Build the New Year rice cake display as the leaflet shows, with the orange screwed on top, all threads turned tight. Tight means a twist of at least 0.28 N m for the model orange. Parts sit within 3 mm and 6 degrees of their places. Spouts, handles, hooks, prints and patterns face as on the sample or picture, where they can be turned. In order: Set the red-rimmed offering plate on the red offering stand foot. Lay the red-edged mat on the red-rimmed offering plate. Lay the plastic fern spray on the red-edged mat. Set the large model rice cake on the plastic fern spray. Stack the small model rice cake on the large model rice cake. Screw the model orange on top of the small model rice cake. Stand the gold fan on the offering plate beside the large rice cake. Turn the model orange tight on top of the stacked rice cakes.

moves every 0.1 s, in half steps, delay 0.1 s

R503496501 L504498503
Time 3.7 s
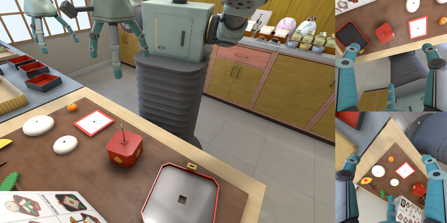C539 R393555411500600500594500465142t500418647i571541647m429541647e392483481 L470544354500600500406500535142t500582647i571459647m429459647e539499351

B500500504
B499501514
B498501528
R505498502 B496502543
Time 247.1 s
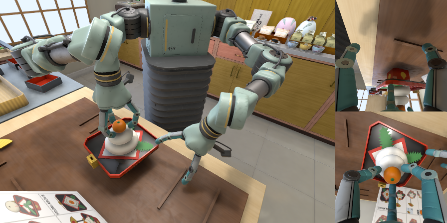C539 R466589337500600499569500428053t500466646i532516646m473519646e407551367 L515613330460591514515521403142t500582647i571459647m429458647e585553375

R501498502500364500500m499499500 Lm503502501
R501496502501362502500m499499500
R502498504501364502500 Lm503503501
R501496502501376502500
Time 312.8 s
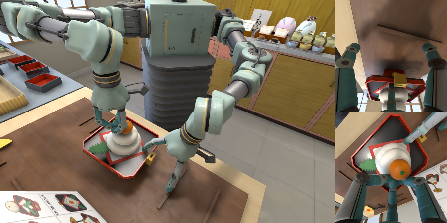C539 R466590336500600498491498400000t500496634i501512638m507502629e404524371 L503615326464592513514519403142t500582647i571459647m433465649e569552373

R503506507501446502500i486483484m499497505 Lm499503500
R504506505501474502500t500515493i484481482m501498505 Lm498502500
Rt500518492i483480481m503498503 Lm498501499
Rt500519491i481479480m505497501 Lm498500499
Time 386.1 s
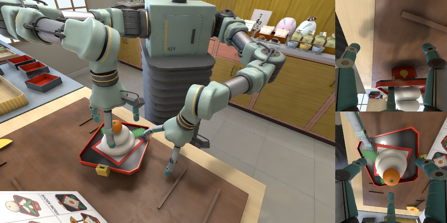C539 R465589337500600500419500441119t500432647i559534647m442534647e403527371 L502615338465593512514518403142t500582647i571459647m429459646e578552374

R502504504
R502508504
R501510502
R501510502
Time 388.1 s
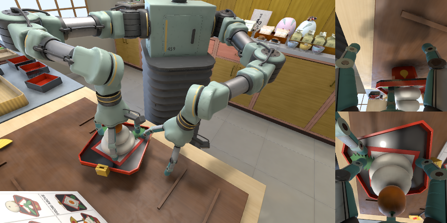C539 R465603337500600500419500442119t500432647i559534647m442534647e403534370 L502614338465593512514518403142t500582647i571459647m429459646e578552374

R502504504
hold
hold
hold
hold
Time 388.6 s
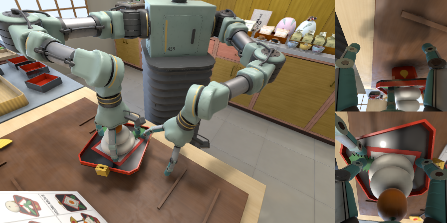C539 R465604337500600500419500442119t500432647i559534647m442534647e403535370 L502614338465593512514518403142t500582647i571459647m429459646e578552374

hold
hold
R501498502
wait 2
Rt500506500i496498500m504498500
hold
Ri496498500m504497500
Ri496498500m504497500
Rt500501500i496498500m504497500
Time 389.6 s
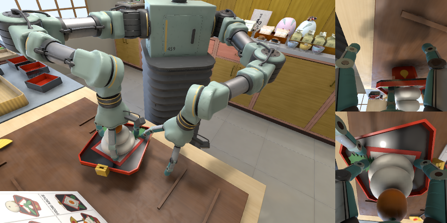C539 R465605337500600500419500442110t500438647i555532647m445531647e403535370 L502614338465593512514518403142t500582647i571459647m429459646e578552374

Rt500501500i496497500m505498500
Rt500503500i496497500m505498500
Rt500503500i496497500m501500500
Rt500504500i499500500
hold
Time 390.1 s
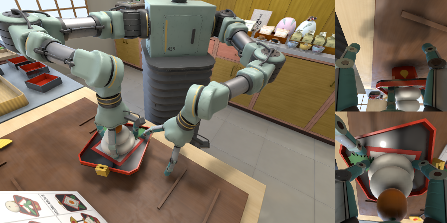C539 R465605337500600500419500442102t500441647i551529646m449530646e403535370 L502614338465593512514518403142t500582647i571459647m429459646e578552374

Rt500504500i492496500m509495500
Rt500510500i483490499m517490499
Rt500516500i477486498m524486498
Rm523487498
Rt500516499i478488498 Lm500500501
Rm522488498
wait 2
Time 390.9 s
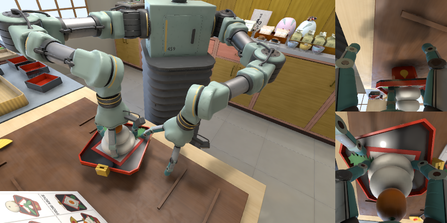C539 R465605337500600500419500442098t500442647i549528647m451528646e403535370 L502614338464593512514518403142t500582647i571459647m429459647e578552374

R501496502
hold
R501494502
hold
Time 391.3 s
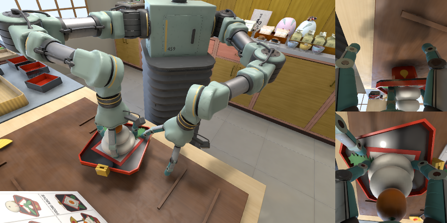C539 R465605337500600500419500442098t500442647i549528647m451528646e403535370 L502614338464593512514519403142t500582647i571459647m429458647e578552374

Lm501501500
hold
hold
L499498498
L498498492m500501500
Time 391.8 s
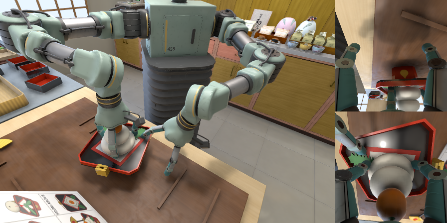C539 R465605337500600500419500442098t500442647i549528647m451528646e403535370 L502614338464593512514519403142t500582647i571459647m429459647e578552374

L499496487
L499496489
L499496494
hold
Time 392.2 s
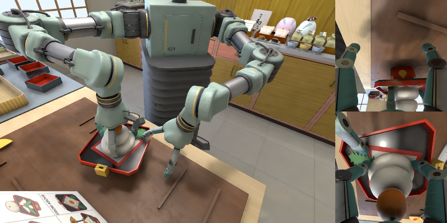C539 R465605336500600500419500442098t500443647i549528647m451528646e403535370 L502614336464593513514519403142t500582647i571459647m429459646e577552374

L501498502
Lm500502500
hold
hold
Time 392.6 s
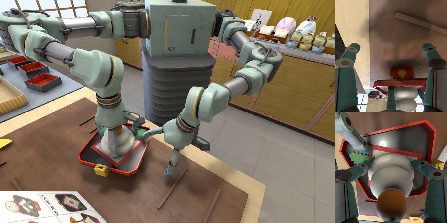C539 R465605336500600500419500442098t500443647i549528647m451529647e403535370 L501614335464593513514519403142t500582647i571459647m429459646e576551374

L502498499m499501500
L504498494
L505498491
L504498489
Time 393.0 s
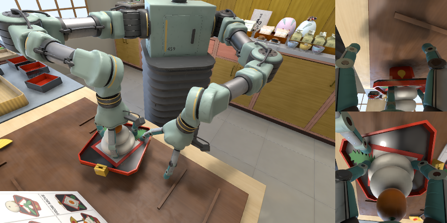C539 R465605336500600500419500442098t500443647i549528647m451529647e403535370 L502614335464593513514519403142t500582647i571459647m429459646e576552374

L504498489m500501501
L504496489m501501501
L504496489
L502496490
